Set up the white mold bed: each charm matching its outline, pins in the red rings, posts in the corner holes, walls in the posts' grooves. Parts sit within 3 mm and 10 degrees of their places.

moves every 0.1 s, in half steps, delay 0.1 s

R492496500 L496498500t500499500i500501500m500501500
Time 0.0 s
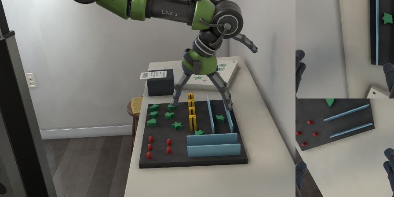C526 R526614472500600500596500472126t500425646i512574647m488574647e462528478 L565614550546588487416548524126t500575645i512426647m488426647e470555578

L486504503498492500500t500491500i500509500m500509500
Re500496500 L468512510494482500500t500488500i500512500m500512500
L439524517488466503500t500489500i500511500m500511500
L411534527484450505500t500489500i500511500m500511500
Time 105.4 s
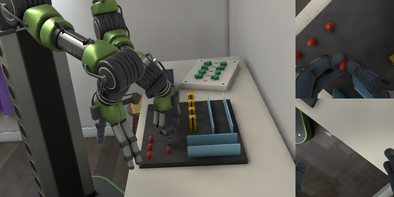C526 R470624439500600500563500422126t500425646i512574647m488574647e421537480 L504650502500600500575500566001t500509645i512490646m488493646e459581570

L538452610498490500500
L545462626498490500500
L547474632500490500500
L550482633500490500500
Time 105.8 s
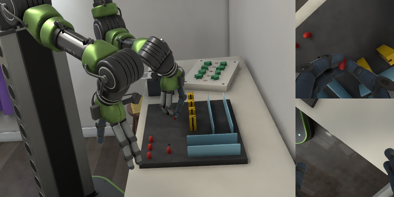C526 R470624439500600500563500422126t500425646i512574647m488574647e421537480 L511643519500600498571502570001t500509645i512490646m488493646e457586583

L550486633500490500500
L550488635498490500500
L548488636498490500500t500494498i500508497m500504498
L548488636500490500500
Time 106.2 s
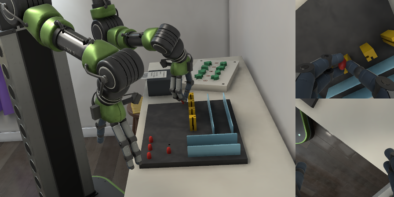C526 R470624439500600500563500422126t500425646i512574647m488574647e421537480 L520640542499600497567503574001t500509645i512490646m488493646e453589596

L548488636500488500500
L548488634500488500500
L548488634500490498500
L548486634500490498500
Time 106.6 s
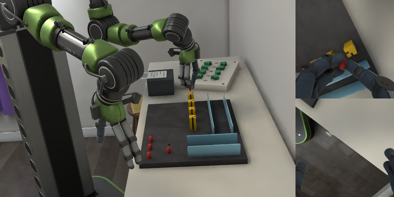C526 R470624439500600500563500422126t500425646i512574647m488574647e421537480 L528639564499600496562504579001t500510645i512490646m488493646e449590604

L550486635500490498500
L548488636500490500500
L550490635500490500500
L550492633500490500500
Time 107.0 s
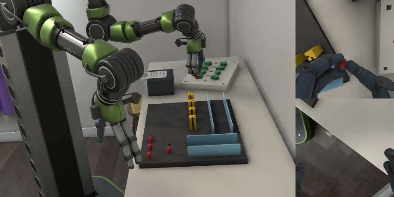C526 R470624439500600500563500422126t500425646i512574647m488574647e421537480 L537637587499600495557505582001t500510645i512490646m488493646e447590606

L550502633500490500500
L547516628500490498500
L538546606500490498500
L526574577500492498500
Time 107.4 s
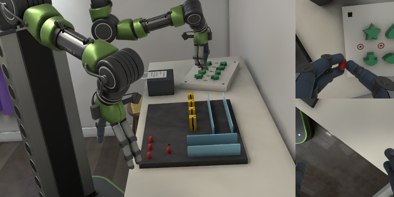C526 R470624439500600500563500422126t500425646i512574647m488574647e421537480 L546638609499600494552506585001t500510645i512490646m488493646e451590606

L514582543
L507570518
L500542504
L498520500
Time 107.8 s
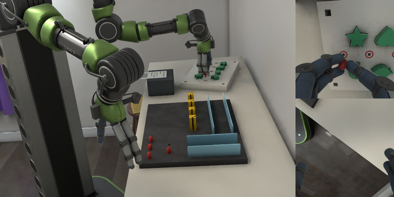C526 R470624439500600500563500422126t500425646i512574647m488574647e421537480 L549650616499600493550506587001t500510645i512490646m488493646e454590607

hold
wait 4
L496498500
hold
hold
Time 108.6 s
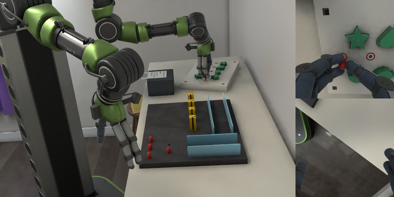C526 R470624439500600500563500422126t500425646i512574647m488574647e421537480 L549652616500600494550506587001t500510645i512490646m488493646e453590607

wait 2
L496498498502500500500
L496500498
L496502498
L496506498
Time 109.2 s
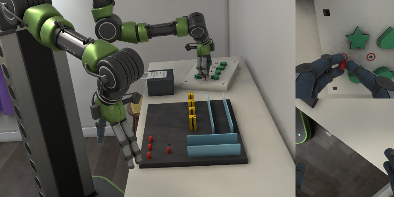C526 R470624439500600500563500422126t500425646i512574647m488574647e421537480 L548652616500600494550505587001t500510645i512490646m488493646e453590607

L498508500
L498510500
L498508500
L498510500
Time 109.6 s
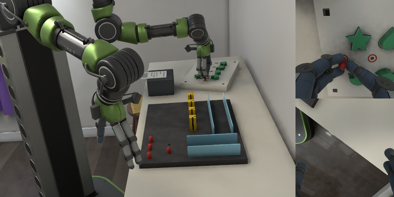C526 R470624439500600500563500422126t500425646i512574647m488574647e421537480 L548653616500600495550505587001t500510645i512490646m488493646e453590607

L498510500
hold
hold
L498498500
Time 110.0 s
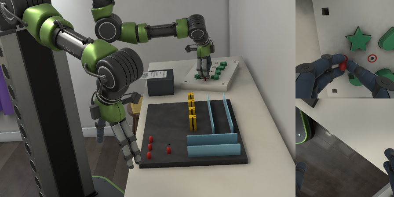C526 R469624439500600500563500422126t500425646i512574647m488574647e421537480 L548654616500600495550505587001t500510645i512491645m488494645e454590607

hold
hold
hold
hold
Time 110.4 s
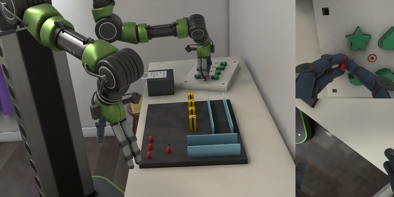C526 R470624439500600500563500422126t500425646i512574647m488574647e421537480 L548654616500600495550505587001t500510645i512491645m488493645e454590607

hold
L496494500
L496490498
L496488500
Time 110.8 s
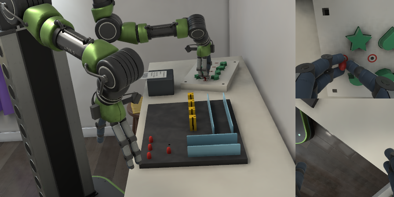C526 R470624439500600500563500422126t500425646i512574647m488574647e421537480 L548654616500600495550505587001t500510645i512490646m488493645e453590607

L498492500
hold
hold
hold
hold
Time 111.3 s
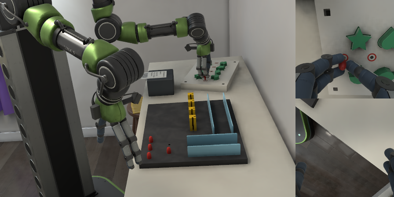C526 R470624439500600500563500422126t500425646i512574647m488574647e421537480 L548652616500600495550505587001t500510645i512490646m488493645e453590607

L496498500504500498500
L496498500510500495500
L496502500510500493500m500502499
L498504500
L498508500
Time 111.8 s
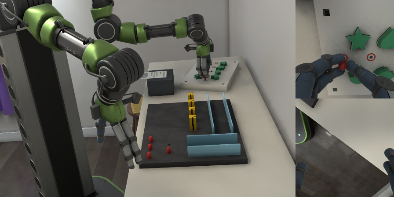C526 R470624439500600500563500422126t500425646i512574647m488574647e421537480 L548653616502600498550501587001t500510645i512490646m488493645e452590607

L498510500
L498510500
L498510500
L496510500
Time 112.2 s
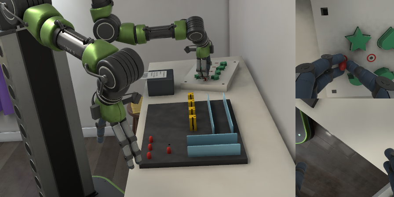C526 R470624439500600500563500422126t500425646i512574647m488574647e421537480 L548654616503600499550499587001t500510645i512490646m488493645e452590607

L498498500
L498498500
hold
hold
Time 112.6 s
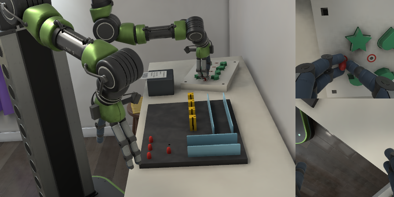C526 R470624439500600500563500422126t500425646i512574647m488574647e421537480 L548654616503600499550499587001t500510645i512491646m488493645e452590607

hold
hold
hold
L496498500t500497499i500503499m500501500
L496496500t500501500i500499500m500499500
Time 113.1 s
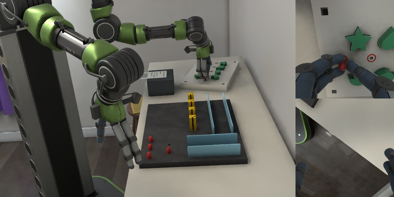C526 R470624439500600500563500422126t500425646i512574647m488574647e421537480 L548654616503600499550499587001t500510645i512491646m488493645e452590607

Lt500502500i500498500m500498500
L498496500t500503500i500497500m500497500
L498494500t500504500i500496500m500496500
L498490500t500503500m500496500
